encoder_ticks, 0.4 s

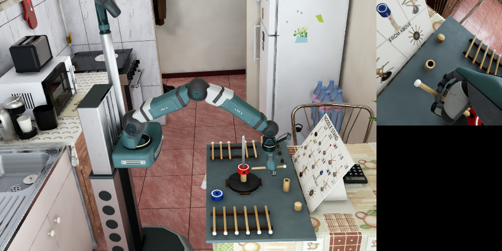R joints 2 56 72 52 93, 682 14 95, 6 60 -80, -7 -80 -60, 0, tips 18 36 106, 21 54 108, 7 46 62. Torso joints 637. Base. Camera 531 -1474 1192, -13 86 -50, 99 11 -8
2068,2686,2870,2634,3110,0,18,36,106,21,54,108,7,46,62,637,0,0,2048

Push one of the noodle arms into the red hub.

2069,2665,2912,2614,3104,0,19,45,102,21,43,100,7,46,62,637,0,0,2048
